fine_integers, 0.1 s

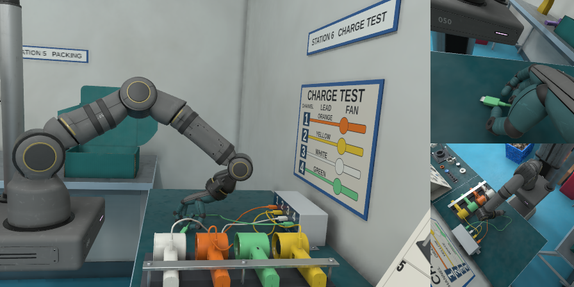R 406 31 10, -24 -28 -93, -76 65 0, 12, tips 14 22 91, 15 57 92, 5 36 62. Base. Camera 345 -799 356, 15 98 -14, 99 -14 5
40602,3120,1040,11742,-25346,2214,1151,1412,2231,9074,1452,5659,9167,511,3626,6249,0,0,0

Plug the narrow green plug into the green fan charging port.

40449,2903,447,12009,-25498,2161,1148,1407,2222,9074,1450,5669,9173,456,3622,6208,1,-2,1
